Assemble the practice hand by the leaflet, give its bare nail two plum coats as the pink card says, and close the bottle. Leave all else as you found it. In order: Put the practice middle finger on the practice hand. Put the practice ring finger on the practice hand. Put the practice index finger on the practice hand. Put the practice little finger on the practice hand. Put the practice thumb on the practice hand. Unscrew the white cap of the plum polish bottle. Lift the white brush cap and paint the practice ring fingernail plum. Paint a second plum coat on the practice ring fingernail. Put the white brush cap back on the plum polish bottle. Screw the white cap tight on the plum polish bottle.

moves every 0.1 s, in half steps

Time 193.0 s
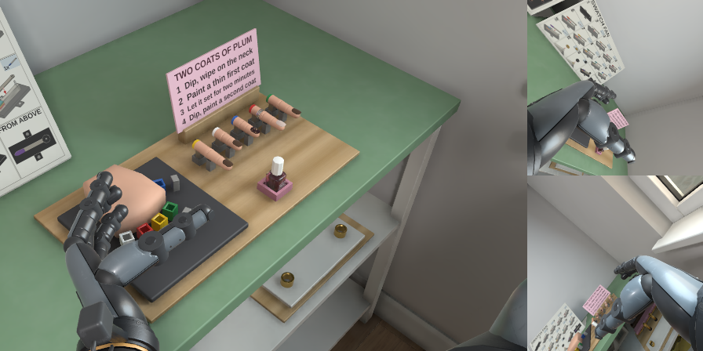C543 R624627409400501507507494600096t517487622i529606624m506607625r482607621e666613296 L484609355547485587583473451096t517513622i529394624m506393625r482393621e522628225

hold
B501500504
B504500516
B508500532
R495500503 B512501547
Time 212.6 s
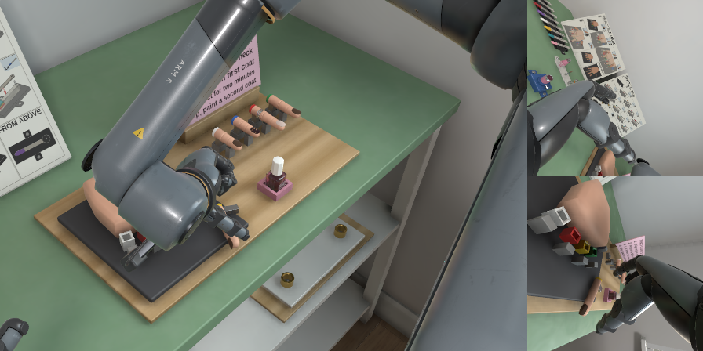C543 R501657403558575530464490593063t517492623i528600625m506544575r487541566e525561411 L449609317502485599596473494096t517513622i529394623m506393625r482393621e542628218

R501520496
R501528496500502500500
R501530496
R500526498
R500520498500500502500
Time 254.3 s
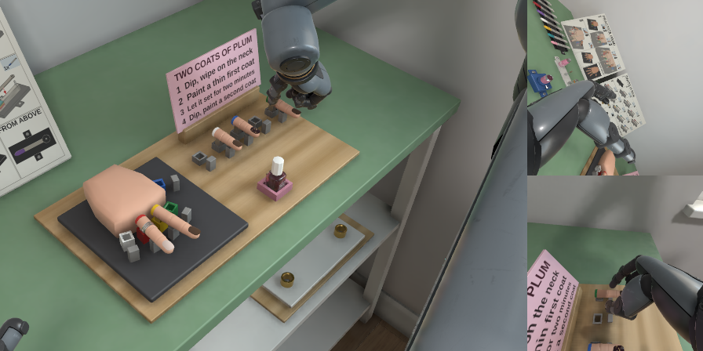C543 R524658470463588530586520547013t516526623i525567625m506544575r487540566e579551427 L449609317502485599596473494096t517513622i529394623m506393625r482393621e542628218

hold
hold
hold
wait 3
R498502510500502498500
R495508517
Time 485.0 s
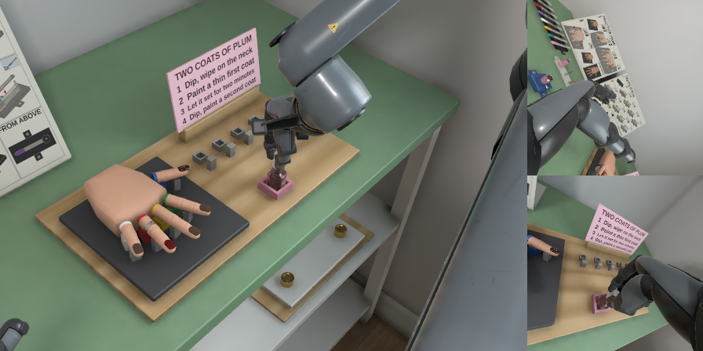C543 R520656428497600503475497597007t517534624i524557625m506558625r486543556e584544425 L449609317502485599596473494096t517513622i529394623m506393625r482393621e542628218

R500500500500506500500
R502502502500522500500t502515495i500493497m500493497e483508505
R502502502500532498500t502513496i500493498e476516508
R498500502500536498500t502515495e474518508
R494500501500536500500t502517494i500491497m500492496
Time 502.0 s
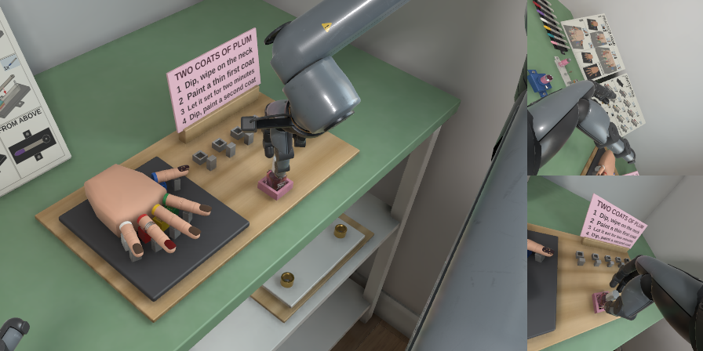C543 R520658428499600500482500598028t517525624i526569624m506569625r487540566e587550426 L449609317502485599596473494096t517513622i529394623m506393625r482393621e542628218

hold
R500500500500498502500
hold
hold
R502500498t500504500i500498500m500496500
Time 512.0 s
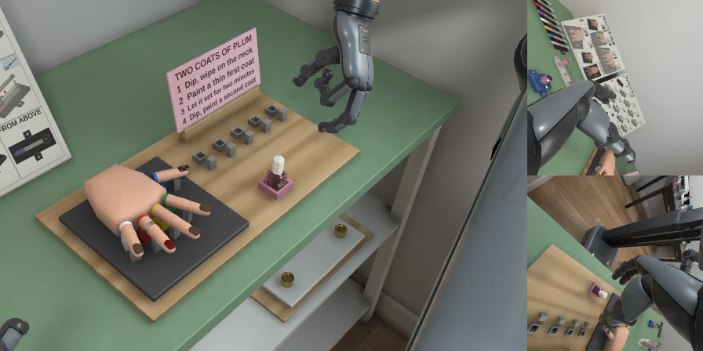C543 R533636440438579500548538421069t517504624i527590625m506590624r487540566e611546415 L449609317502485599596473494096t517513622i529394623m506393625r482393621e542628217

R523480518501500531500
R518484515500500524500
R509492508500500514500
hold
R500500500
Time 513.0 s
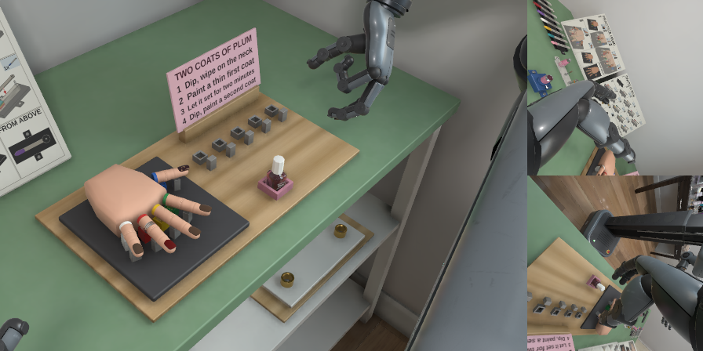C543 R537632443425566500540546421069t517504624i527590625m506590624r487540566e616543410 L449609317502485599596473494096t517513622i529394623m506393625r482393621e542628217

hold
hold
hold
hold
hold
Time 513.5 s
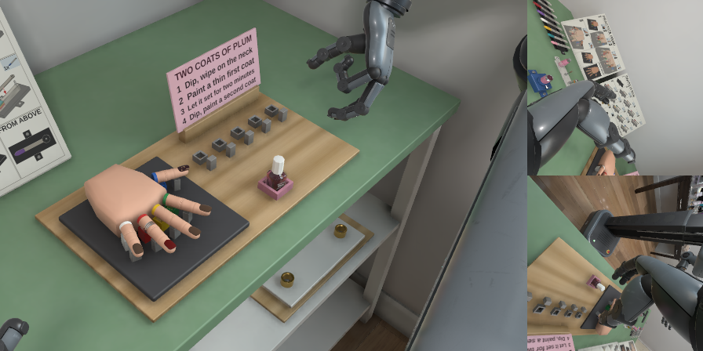C543 R537632443425566500540546421069t517504624i527590625m506590624r487540566e616543410 L449609317502485599596473494096t517513622i529394623m506393625r482393621e542628217

hold
hold
hold
hold
hold
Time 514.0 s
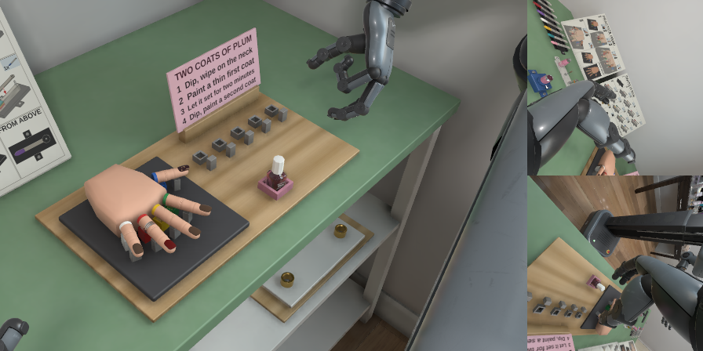C543 R537632443425566500540546421069t517504624i527590625m506590624r487540566e616543410 L449609317502485599596473494096t517513622i529394623m506393625r482393621e542628217

done
